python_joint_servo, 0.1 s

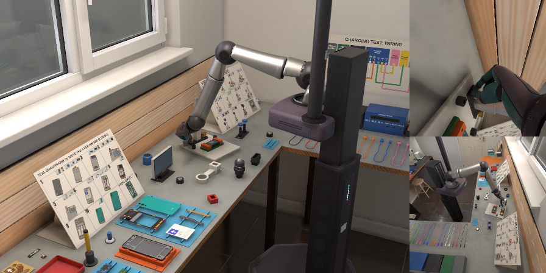R joints -25 79 0 78 70 -41 -82, 639 123 43, 17 -61 -77, 96 26 1, 0, tips 16 40 124, 17 50 125, 7 44 71, -10 40 63, -21 40 57. Torso joints 809. Base. Camera -903 1640 1053, 62 -66 -42, -73 -68 -1
arm.servo_j([-0.444, 1.371, 0.003, 1.362, 1.220, -0.708, -1.427])
arm.gripper.move(0.000)
arm.move_thumb(0.016, 0.040, 0.124)
arm.move_index(0.017, 0.050, 0.125)
arm.move_middle(0.007, 0.044, 0.071)
arm.move_ring(-0.010, 0.040, 0.063)
arm.move_little(-0.021, 0.040, 0.057)
torso.move(0.809)
base.move(0.000, 0.000, 0.000)

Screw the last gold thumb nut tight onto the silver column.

arm.servo_j([-0.436, 1.409, 0.056, 1.247, 1.469, -0.814, -1.572])
arm.move_thumb(0.016, 0.050, 0.121)
arm.move_index(0.017, 0.044, 0.123)
arm.move_ring(-0.010, 0.041, 0.062)
arm.move_little(-0.021, 0.040, 0.056)
